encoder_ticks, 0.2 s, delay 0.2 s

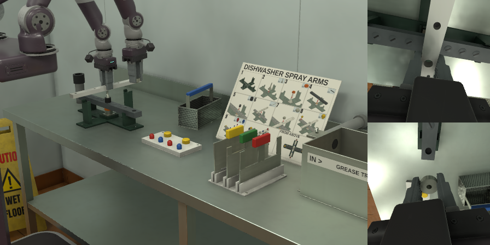R joints 13 23 35 98 0 24 -118, 411 -268 987, 0 0 -100, 97 26 0, 29. L joints -37 49 18 86 -1 26 38, 409 -72 924, 1 0 -100, 0 -100 0, 26. Torso joints 820. Base. Camera -827 -1891 1494, 64 70 -32, 73 -68 -2
2192,2307,2448,3161,2051,2324,705,29,1628,2611,2253,3029,2041,2343,2477,26,820,0,0,2048

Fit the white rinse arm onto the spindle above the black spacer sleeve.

2192,2306,2448,3161,2051,2325,705,0,1628,2638,2259,3012,2040,2325,2478,0,820,0,0,2048
